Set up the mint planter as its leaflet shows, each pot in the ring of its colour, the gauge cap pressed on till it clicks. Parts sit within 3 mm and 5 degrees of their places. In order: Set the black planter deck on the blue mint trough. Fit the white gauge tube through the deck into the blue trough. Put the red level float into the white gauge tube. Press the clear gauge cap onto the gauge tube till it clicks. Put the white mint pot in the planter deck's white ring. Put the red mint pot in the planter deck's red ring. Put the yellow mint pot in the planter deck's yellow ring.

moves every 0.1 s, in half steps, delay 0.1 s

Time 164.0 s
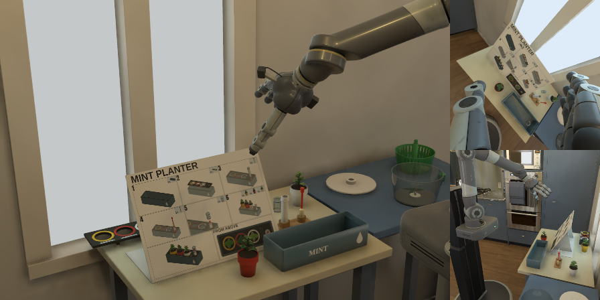C522 R521652681451573547524459588152t500408676i530590678m500590678r470590678e647570631

hold
B500500502
B500500509
B500500518
B500500527
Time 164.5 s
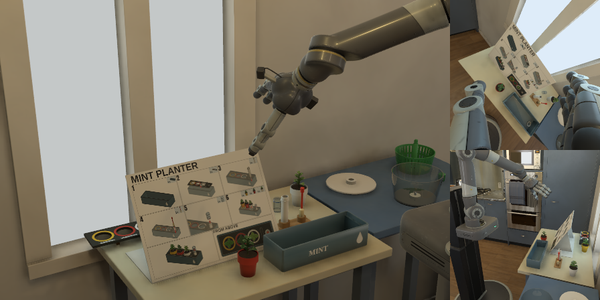C522 R519652679450573546522459589152t500408676i530590678m500590678r470590678e646570631

R499500497 B500500535
B500500543
B500500550
B500500557
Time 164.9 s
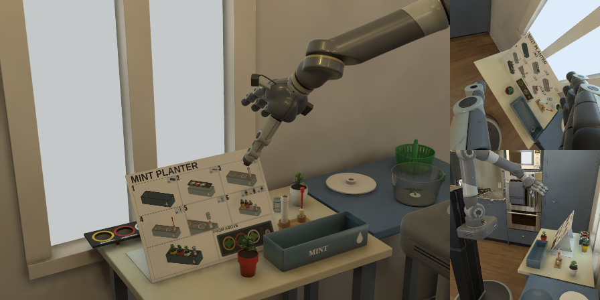C522 R513652662445573540512459591152t500408676i530590678m500590678r470590678e645570631

B500500563
B500500568
R500500497 B500500571
B500500575
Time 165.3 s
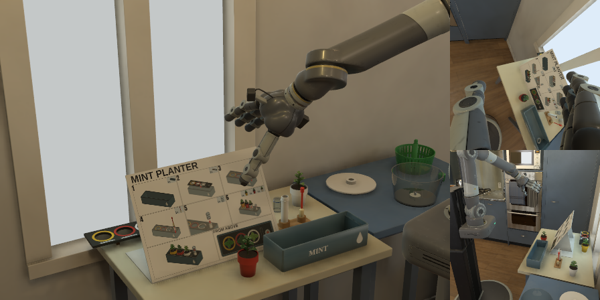C522 R507652633438573528493459591152t500408676i530590678m500590678r470590678e642570629

B500500578
B500500579
B500500579
B500500579
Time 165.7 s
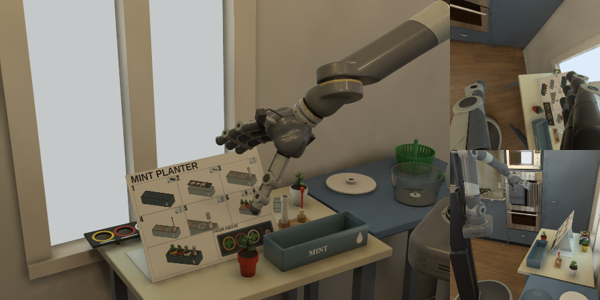C522 R508652593433573511469459586152t500408676i530590678m500590678r470590678e639570625

B500500578
B500500575
B500500571
B500500567
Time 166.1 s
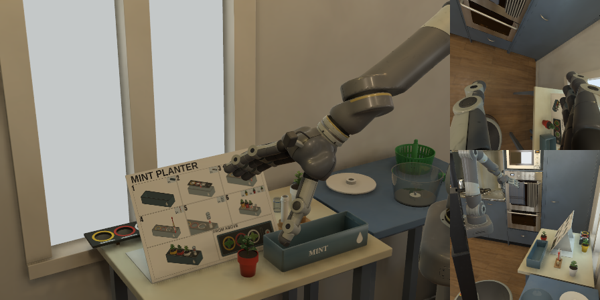C522 R516652564432573497452459578152t500408676i530590678m500590678r470590678e638570623

B500500561
B500500555
R498498502 B500500549
B500500542
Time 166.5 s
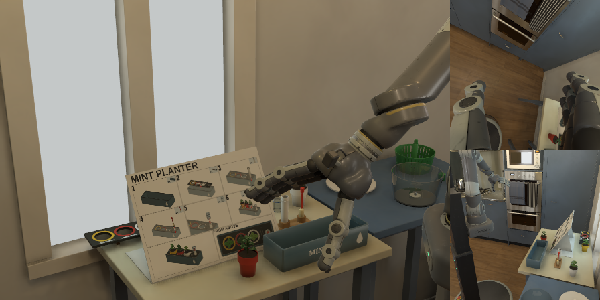C522 R528652539434573484439459567152t500408676i530590678m500590678r470590678e637570620

R500500502 B500500534
B500500525
R500500502 B500500516
R498500502 B500500507
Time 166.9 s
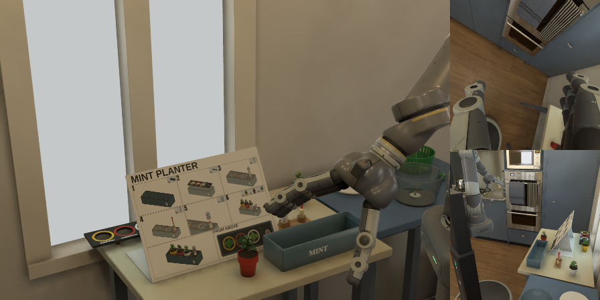C522 R536652528436573478432459561152t500408676i530590678m500590678r470590678e637570618

R498500502 B505500502
B517500500
B532500499
B544500499
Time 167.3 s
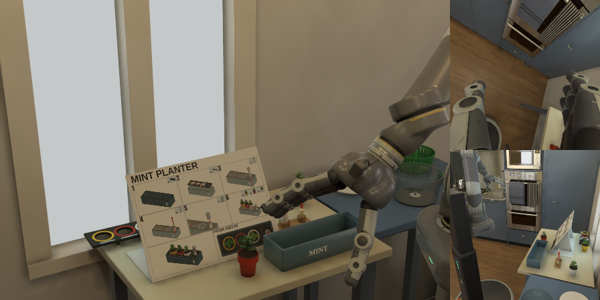C522 R533652527435573477432459561152t500408676i530590678m500590678r470590678e634570618

B552500500
B556500500
B555500500
B551500500
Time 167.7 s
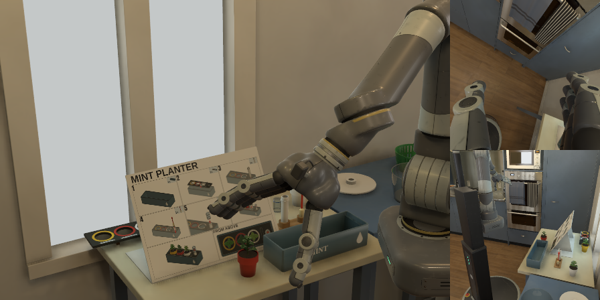C522 R505652528436573477432459561152t500408676i530590678m500590678r470590678e606570619

B542500500
B529500500
B514500500
hold
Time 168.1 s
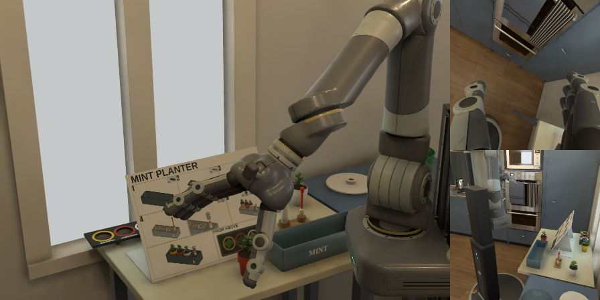C522 R491653528436574477432459561152t500408676i530590678m500590678r470590678e593570619

hold
hold
hold
Ri500501500r500501500
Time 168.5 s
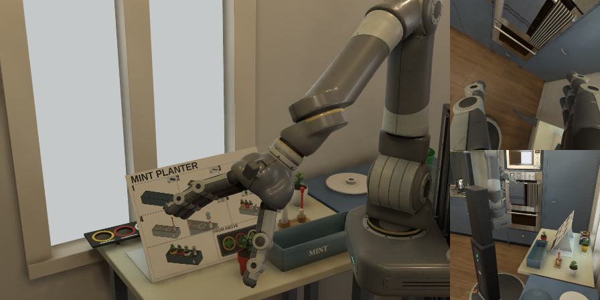C522 R492652528436573477432459561152t500408676i530590678m500590678r470590678e592570619

Ri500508497r500508497
Ri500517491r500517491
Ri500528483r500528483
Ri500524485r500524485
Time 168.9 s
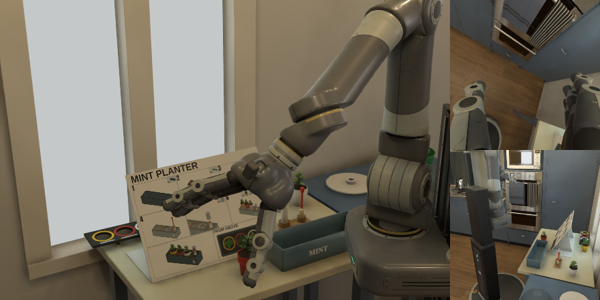C522 R492652528436573477432459561152t500408676i530606671m500590678r470606671e592570619

Ri500518487r500518487
Ri500509492r500509492
hold
hold
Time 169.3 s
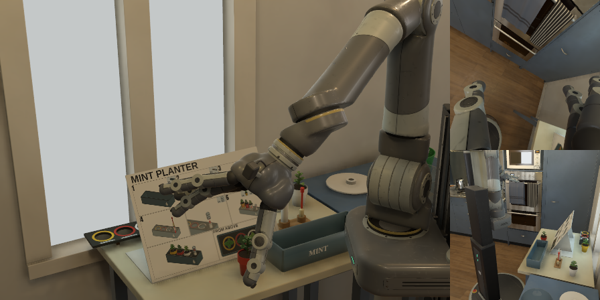C522 R492652528436573477432459561152t500407676i530623658m500590678r470623658e592570619

R498500520502496498500t500506500m500494500
R495504544506492497500t500512500m500488500
R494506574509490493500m500489500
R492506594513486491500t500510499m500490499
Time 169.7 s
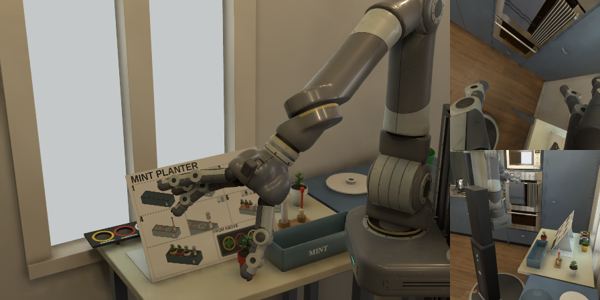C522 R491653535438575477429458556143t500415677i530624657m500581679r470624657e594570622

R489508603515484490500t500508499m500490499
R489508605515484490500t500507500m500489500
R489510603515482490500t500507500m500488500e511508549
R491508604515482490500t500507500m500488500
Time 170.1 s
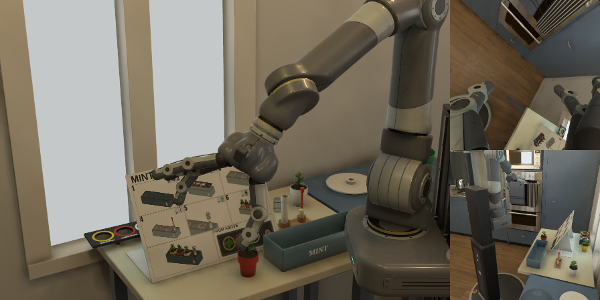C522 R489655558447582478419458542121t500425676i530624657m500569678r470624657e599571632

R491510604517484490500t500507500m500488500e516504520
R489510601517484490500t500508500m500488500e523500494
R489508599517484490500t500508500m500488500e517500488
R489508603517484490500t500509500m500488500e507500495
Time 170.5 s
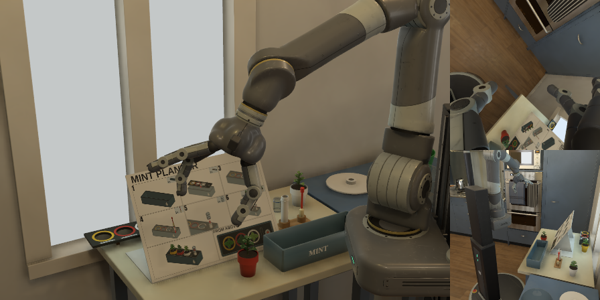C522 R488657581456588481412461526099t500432676i530625656m500555678r470624657e603573638

R489508605517484490500t500509500m500488500
R489508605517484490500t500510500m500488500
R489510603517482490500t500510500m500488500
R487510603517482490500t500510500m500488500
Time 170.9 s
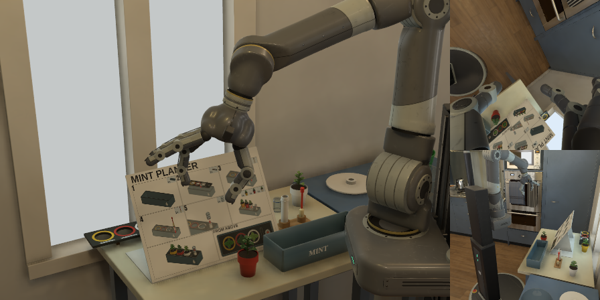C522 R486659605465593487406466509075t500442676i530625656m500541678r470624657e603573638

R487512603517484490500t500509500m500488500
R485512603515486492500t500511500m500489500
R485512603515486492500t500512500m500495500
R483512603515488492500t500512500m500496500
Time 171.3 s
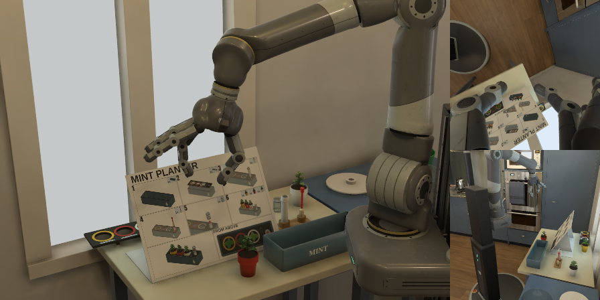C522 R483662631474596494404474492048t500455676i530625656m500526678r470624657e596571633

R481514603513488493500t500512500
R481516603513488493500t500513499
R481516603513488493500t500505500
R479516602511488495500t500506498i500499502m500491497r500499502
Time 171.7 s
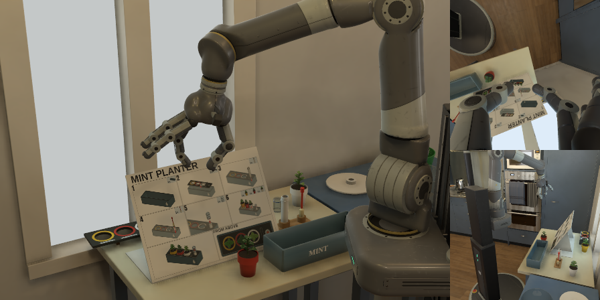C522 R479666654480598500404480480034t500467676i530625656m500525678r470624657e581571620

R475516602511490495500t500503500i500500501m500499500r500500501
R477518604511492495500t500505500m500501500
R475520602511492495500
R475520600508492497500t500504499i500499501m500495499r500499501
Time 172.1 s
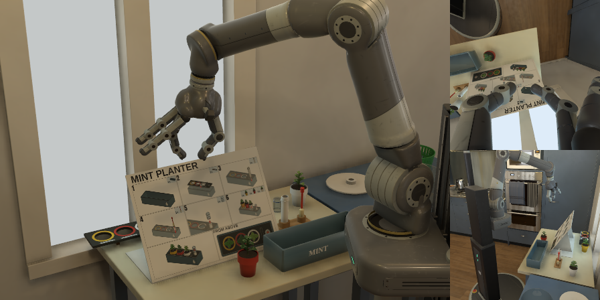C522 R474669675484599505405486473029t500471676i530624657m500523678r470624657e564575613

R473520600508492497500t500502500i500501499m500501500r500501499e415538519
R471518599508492497500i500501499r500501499e421540528
R469520597506492499500m500504501e427542540
R469522599506494499500
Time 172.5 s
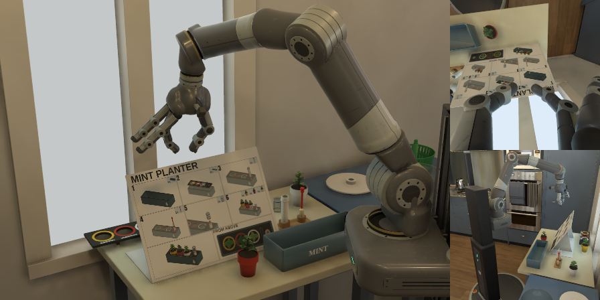C522 R468674697487599509406491466027t500473676i530623658m500523677r470623658e544584617

R469522599506496499500i500502498r500502498
R467520597506494501500
R467520597508494501500
R468520595506496499500
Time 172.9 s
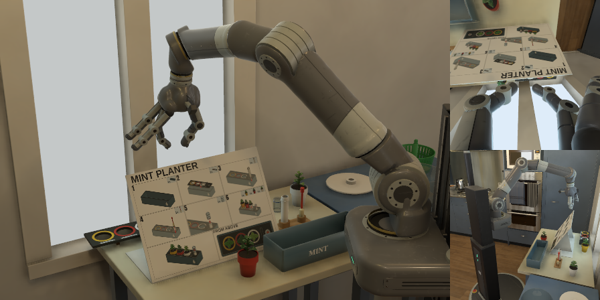C522 R462679720489599512408494462028t500473676i530623659m500524678r470623659e529595631

R466520595506494499500e460566572
R465522597506494501500e466572577
R466530595506496501500
R468538589506496501500
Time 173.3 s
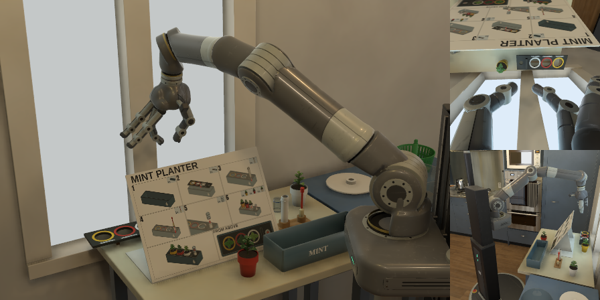C522 R455685742491598515409498458028t500473676i530623659m500524678r470623659e520611649

R470556575506496501500
R472574559506496501500
R476586538
R480592518504498502500
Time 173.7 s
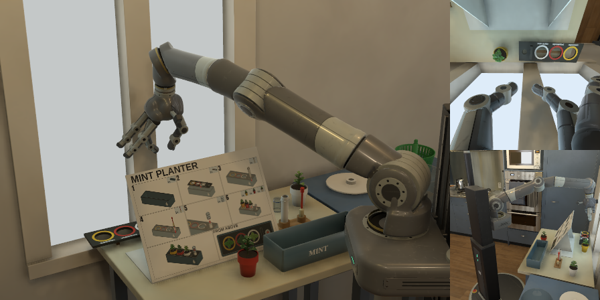C522 R449700757492598517410500456028t500473676i530623659m500524678r470623659e517631667

R483584504
R488576497
R489570493
R491570493
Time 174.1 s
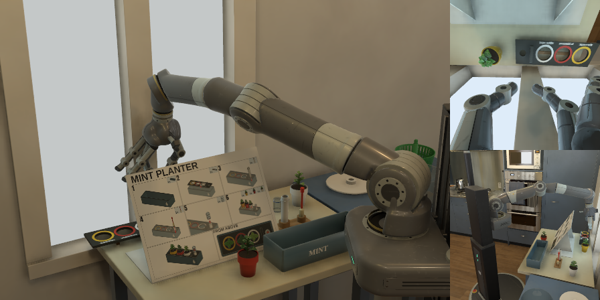C522 R447719759491598518411500455028t500473676i530623659m500525678r470623659e515640670

R491570489
R494570481e482518478
R496556477
R496540479
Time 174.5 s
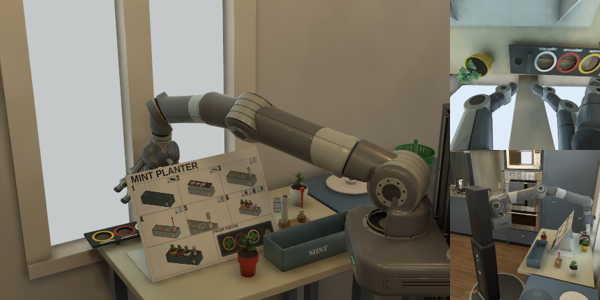C522 R445736755491598518411500455028t500473676i530623659m500525678r470623659e511646667

R499522488
hold
hold
hold
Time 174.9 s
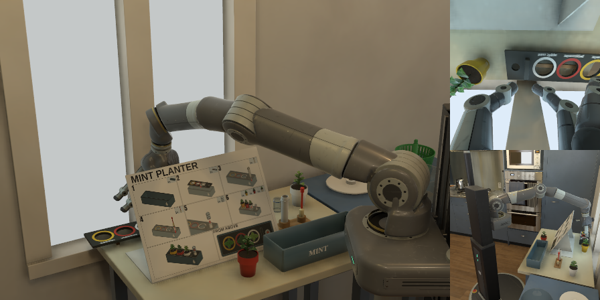C522 R445739754491598519411500455028t500473676i530623659m500525678r470623659e510646665

hold
R500514496
R503530490
R503548488
R503556488500498500500t500504500i500502498m500496500r500502498
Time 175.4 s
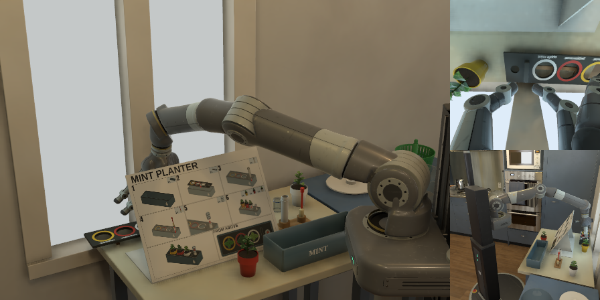C522 R445743752491598518411500455028t500473676i530623659m500525678r470623659e509648665

R503550492t500505500m500495500
R500534496m500495500
R500518500t500505500m500495500
R500504500t500505500m500495500
